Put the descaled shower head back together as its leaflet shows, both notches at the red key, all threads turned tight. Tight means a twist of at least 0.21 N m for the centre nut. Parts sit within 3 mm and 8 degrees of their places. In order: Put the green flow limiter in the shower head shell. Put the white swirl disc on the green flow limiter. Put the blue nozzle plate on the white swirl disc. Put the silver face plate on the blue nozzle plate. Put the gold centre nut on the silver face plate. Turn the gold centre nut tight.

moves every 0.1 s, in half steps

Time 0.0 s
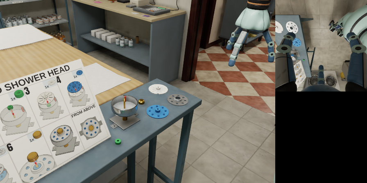C532 R588575425500600500525500403142t500418647i571541647m429541647e626496349

Rt500501500i499500500m501500500
R500502500t500512500i490494500m510494500
R500506500
R500506500t500510499i491495499m509495499
R500504500t500507499i491495499m509495499
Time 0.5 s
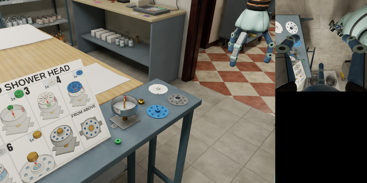C532 R588576425501600500525500403123t500430647i560535647m440535647e626496349

Rt500506500i490495500m510495500
Rt500505500i490494500m510494500
Rt500506500i489494500m511494500
Rt500507500i490494500m510494500
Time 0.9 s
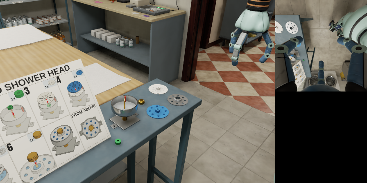C532 R588576425501600500525500403099t500438646i548528647m452528647e626496349

Rt500508500i490494500m510494500
Rt500509500i490494500m510494500
Rt500509500i490494500m510494500 B504499496
Rt500509500i490494500m510494500 B514496483
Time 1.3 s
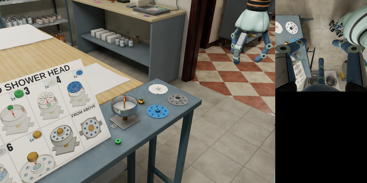C532 R588576425500600500525500403073t500449646i536521647m464521647e625496349

Rt500512500i490494500m510494500 B529492466
Rt500512500i489494500m511494500 B542487451
Rt500512500i496497500m504497500 B550484442
Rt500512500i495497500m505497500 B553483439
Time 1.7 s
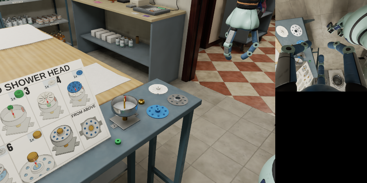C532 R580576431500600500511500401046t500464647i525514647m475514647e608496352

Rt500509500i499499500m501499500 B550484441
Rt500505498i489494496m511494496 B541487450
Rt500504500i498499500m502499500 B530491464
Rt500508497i491495496m509495496 B515496482
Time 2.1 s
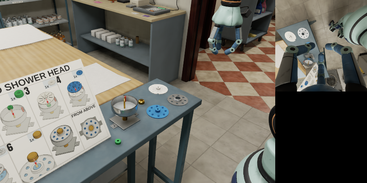C532 R573576440501600500496500400030t500473646i518510645m482510645e588496357

Rt500502501i503502502m497502502
hold
Ri505503502m495503502
hold
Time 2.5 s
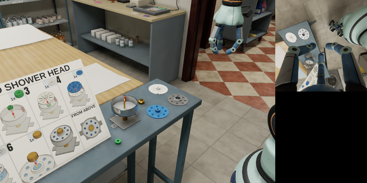C532 R574576440500600500495500400033t500475646i521512647m480512647e588496357

hold
hold
hold
R484510485
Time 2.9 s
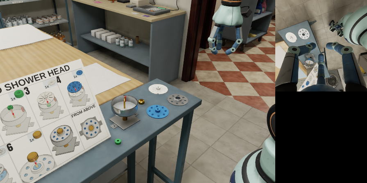C532 R574576440500600500495500400034t500475647i521512646m479512647e587496357

R463520469500498500500
R443532453500496500500
R426542442500494500500
R418548438500494500500
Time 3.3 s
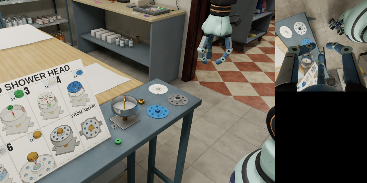C532 R564582432501600500497500400034t500475647i521512647m479512646e589496353

R415548441499494503500
R412548445499492503500
R410550445499492503500
R409554448499492503500
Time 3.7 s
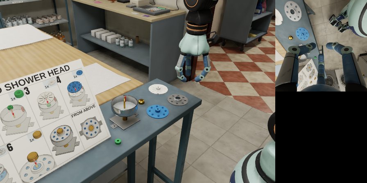C532 R542594419501600500504500400034t500475647i521512646m479512647e589496356

R408554452499490503500
R406556457499490503500
R405556462499492503500
R404556464499492503500
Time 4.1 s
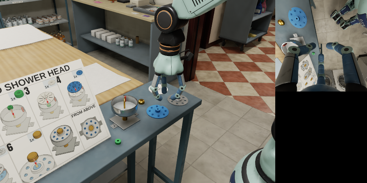C532 R522606409502600500511500401034t500475647i521512646m479512647e579498364

R405558466499492503500
R404560471499492503500
R406562474499492503500
R405566479499492503500
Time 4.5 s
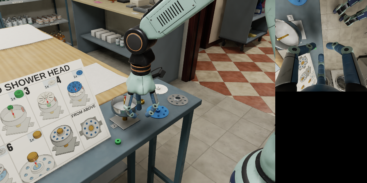C532 R501619403502600500517500401034t500475647i521512646m479512647e561505370

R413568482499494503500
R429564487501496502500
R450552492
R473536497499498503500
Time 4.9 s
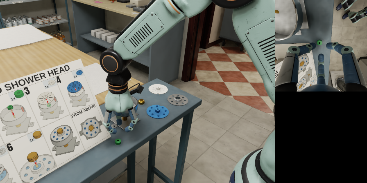C532 R486632400502600500520500402034t500475647i521512646m479512647e546514374

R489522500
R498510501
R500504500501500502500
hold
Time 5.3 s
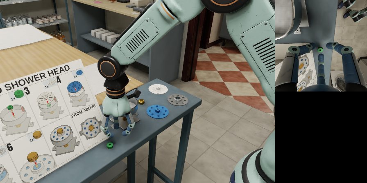C532 R484635400501600500521500402034t500475647i521512646m479512647e544516375

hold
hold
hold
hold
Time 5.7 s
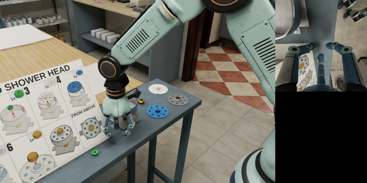C532 R484635400501600500521500402034t500475647i521512646m479512647e544516375

hold
R491498493500512500500
R482498485500526500500
R476502481500540500500
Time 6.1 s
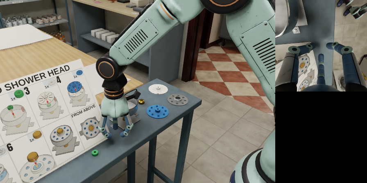C532 R483635398501600500512500401034t500475647i521512646m479512647e543516374

R474504480500552500500
R479510484500546500500
R486514490500534500500
R492514495500522500500
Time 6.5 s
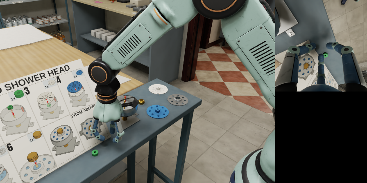C532 R478637395501600500478500402034t500475647i521512646m479512647e540519373

R497510497501510502500
R499504498501504502500
hold
hold
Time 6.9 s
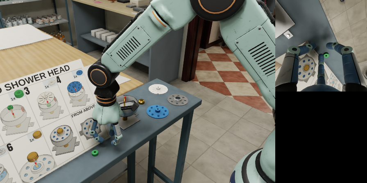C532 R477638394500600500473500404034t500475647i521512646m479512647e539519373

hold
hold
R483494487
R463488473
R451490464
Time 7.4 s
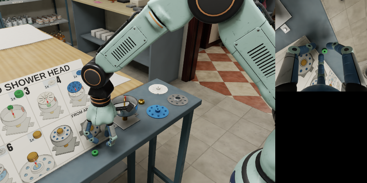C532 R472636391500600500474500404034t500475647i521512646m479512647e538520372

R452496462500502500500
R468506475
R486510490498500501500
R495508498
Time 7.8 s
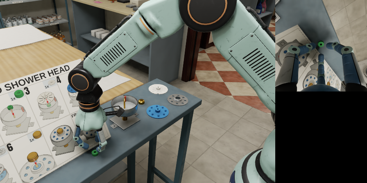C532 R466638386500600500473500404034t500475647i521512646m479512647e534524370

hold
hold
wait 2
R500512500
R500524500
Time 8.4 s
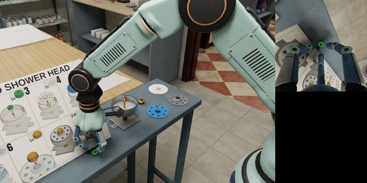C532 R466639386500600500473500404034t500475647i521512646m479512647e533524370

R500528500
R500528500
R502524499
R502518499
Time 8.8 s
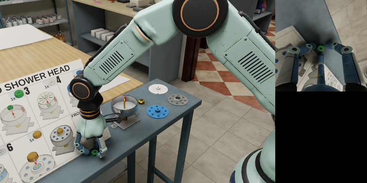C532 R466645386500600500473500404034t500475647i521512646m479512647e531527371

R500510500
R500506500
hold
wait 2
Rt500505500i496498500m504498500
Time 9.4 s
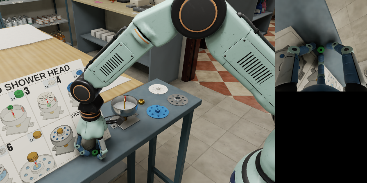C532 R466646386500600500473500404034t500475646i521512646m479512646e530528371

hold
Rt500505500i496498500m504498500
Rt500505500i496498500m504497500
Rt500505500i496498500m504498500
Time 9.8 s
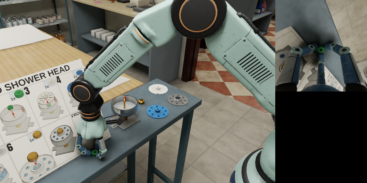C532 R466646386500600500473500404022t500482646i517510646m484510647e530528371

Rt500505500i496498500m504498500
Rt500505500i496498500m504498500
Rt500502499i497498498m503498498
R500504500t500506496i492495495m508495495
Rt500509494i487492492m513492492
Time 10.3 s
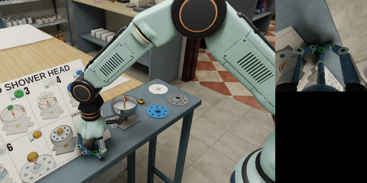C532 R466646386500600500473500404017t500484646i515509646m485508646e530528371

Rt500510495m513493493
hold
Rt500509496
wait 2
R501476502500498500500
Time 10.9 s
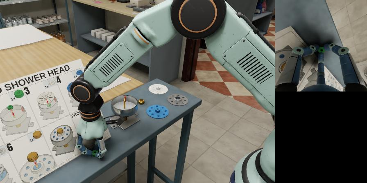C532 R466646386500600500473500404016t500485645i514508646m486508646e530528371

R503448509500492500500
R516430533500480500500
R528428560500470500500
R534434577500464500500
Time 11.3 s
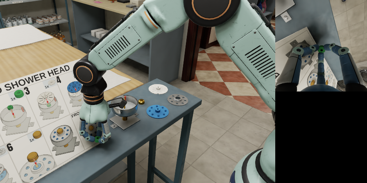C532 R470633393500600500486500401016t500485646i514508646m486508646e537521372

R539440584500458500500
R539448584502456499500
R539452586502456499500
R543458589501458497500
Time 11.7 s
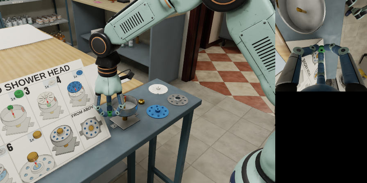C532 R478620412499600500519500402016t500485646i514508646m486507646e546515378

R543464589502460499500
R535476581502468499500
R530490566502478499500
R519504540500488500500
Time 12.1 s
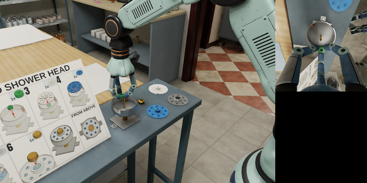C532 R487615429500600500542500409016t500485646i514508646m486507646e550514384

R509510518500494500500m513495494
R502508506
R500502500502500499500
R500500500
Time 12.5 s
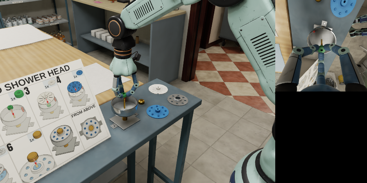C532 R488616431500600500545500410016t500485646i515508646m486508646e550515385

hold
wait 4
R501502502
R503502503
R503502503
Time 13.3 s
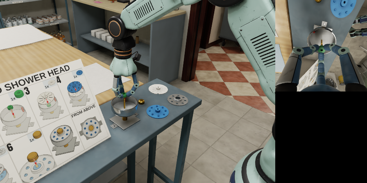C532 R488617432500600500544500410016t500485646i515508646m486508646e550515385

R503504503
R501508502
R500510500
R500510500
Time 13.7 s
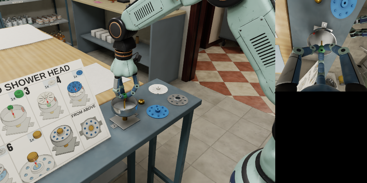C532 R489618432500600500544500410016t500485646i515508646m486508646e549515386

R500510500
R500512500
R500512500
R500512500
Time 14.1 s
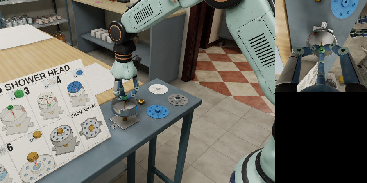C532 R489620432500600500544500410016t500485645i514508646m486508646e549516386

R500510500
R500510500
R500510500
R500510500
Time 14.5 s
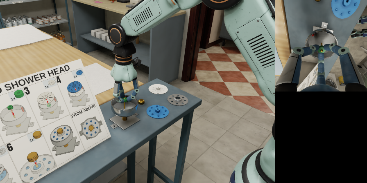C532 R489623432500600500544500410016t500485645i515508646m486508646e548517387

R500512500
R500512500
R500510500
R500510500
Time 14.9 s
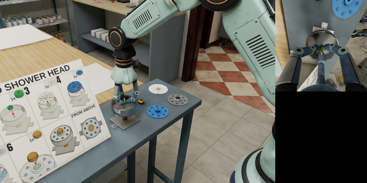C532 R489625432500600500544500410016t500485645i515508646m486508646e547518387

R500512500
R502512499
R502510499
R501510502
